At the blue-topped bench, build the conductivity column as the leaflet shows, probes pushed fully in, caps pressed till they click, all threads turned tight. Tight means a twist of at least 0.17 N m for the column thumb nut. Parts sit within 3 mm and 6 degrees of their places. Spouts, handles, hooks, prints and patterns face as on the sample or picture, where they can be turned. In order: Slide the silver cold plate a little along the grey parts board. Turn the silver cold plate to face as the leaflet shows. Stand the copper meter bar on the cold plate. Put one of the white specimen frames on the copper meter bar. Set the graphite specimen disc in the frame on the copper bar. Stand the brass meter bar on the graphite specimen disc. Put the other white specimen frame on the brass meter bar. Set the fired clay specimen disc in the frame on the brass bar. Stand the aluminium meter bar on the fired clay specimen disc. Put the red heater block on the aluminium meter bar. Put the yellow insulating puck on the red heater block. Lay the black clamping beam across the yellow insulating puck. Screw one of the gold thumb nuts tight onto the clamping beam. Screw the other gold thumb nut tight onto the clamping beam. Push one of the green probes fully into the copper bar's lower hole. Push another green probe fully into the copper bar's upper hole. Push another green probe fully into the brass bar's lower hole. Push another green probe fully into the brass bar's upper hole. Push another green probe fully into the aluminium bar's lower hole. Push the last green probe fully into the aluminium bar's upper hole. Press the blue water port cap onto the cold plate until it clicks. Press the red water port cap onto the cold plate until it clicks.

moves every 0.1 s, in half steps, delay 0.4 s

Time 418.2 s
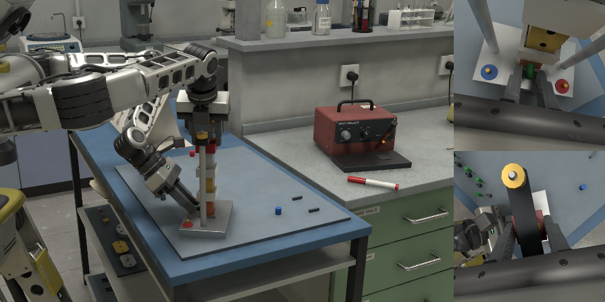C520 R489599532505592538599500488044e443554453 L481641532568573491489499401022e449571602

Re500504500 L459492539503502525500e483470540
L464492547505502530500
L471490554506502534500
L474488557505502537500
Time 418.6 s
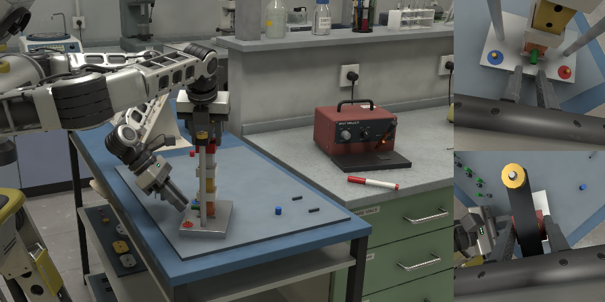C520 R489599532505592538599500488044e443554453 L474641534565575491489499401022e448571604

L477486558505500537500
L479486557507500536500
L481486558507500536500
L481486558505498537506
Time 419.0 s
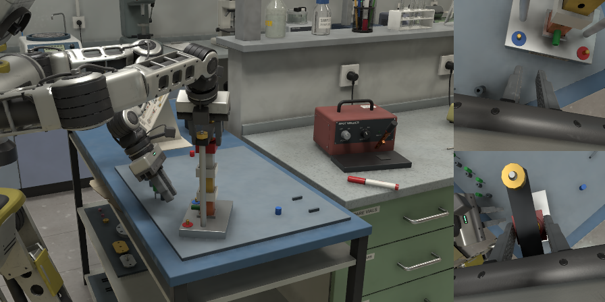C520 R489599532505592538599500488044e443554453 L466639544548587493487499401022e443564615

L482488560506498538500e471486530
L481488558505498537500
L479488559505498537500
L480488561505498537500
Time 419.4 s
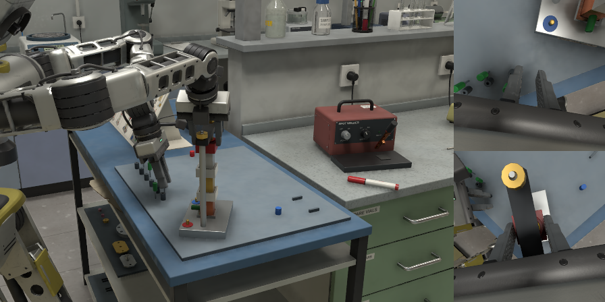C520 R489599532505592538599500488044e443554453 L461636556523597496487499401022e435559625

L482490560507498536500
L482492560507498536500
L482494560505498537500
L484494561505496537500
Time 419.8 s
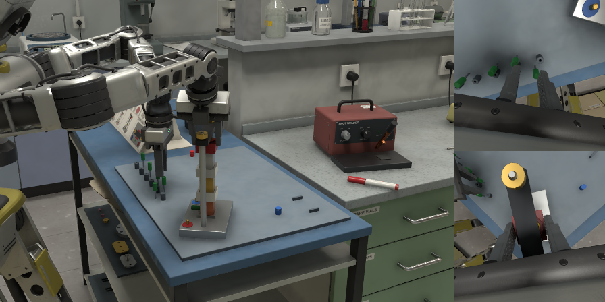C520 R489599532505592538599500488044e443554453 L456633569496600499489499401028e429558632

L484496561505496537500
L484496559504496535500
L489498555503498531500e502504499
L492500548503498526500e505500496
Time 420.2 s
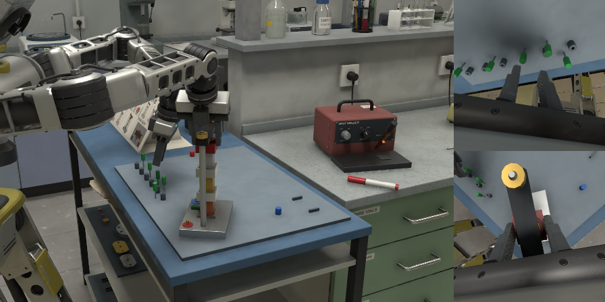C520 R489599532505592538599500488044e443554453 L452630582470595503491500400028e425559635

L495500532503498520500
L496500518502500512500
L499502509
hold
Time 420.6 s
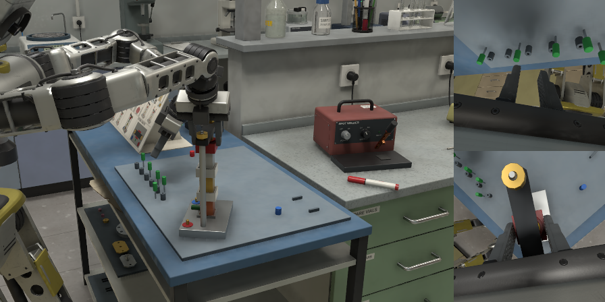C520 R489599532505592538599500488044e443554453 L449629595447585504493500400028e425561636

hold
hold
hold
hold
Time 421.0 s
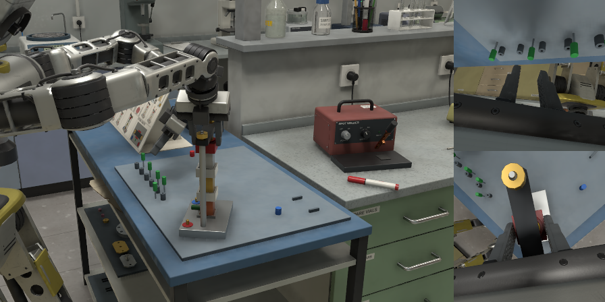C520 R489599532505592538599500488044e443554453 L448629599439579504494501400028e426561635

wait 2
L498510501
L494520500
L487532500
L484538502
L484538502
L487532500
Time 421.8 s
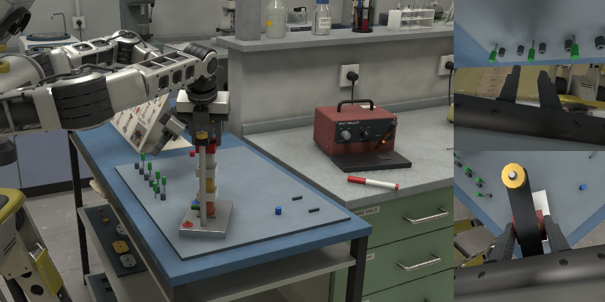C520 R489599532505592538599500488044e443554454 L447631600439579504494501400028e426561635

L494522500
L498512501
hold
L500502500
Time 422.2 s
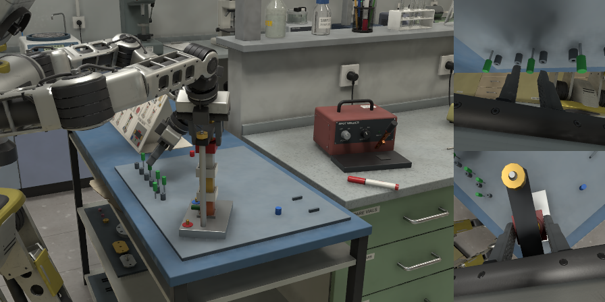C520 R489599532505592538599500488044e443554454 L444638600439579505494501400028e425564636

L500502500498500501479
hold
hold
hold
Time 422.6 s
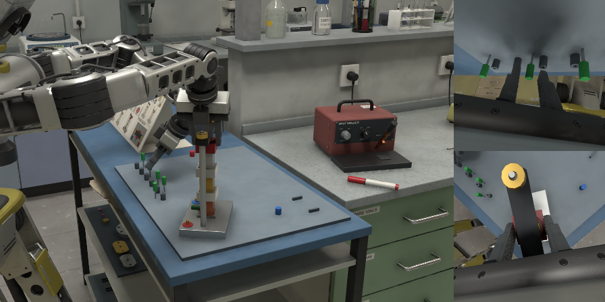C520 R489599532505592538599500488044e443554454 L443641600439579504494501400028e425565636

L500500500500500500496
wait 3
L503494501
L503488501
L501478497
L504468494501500497500
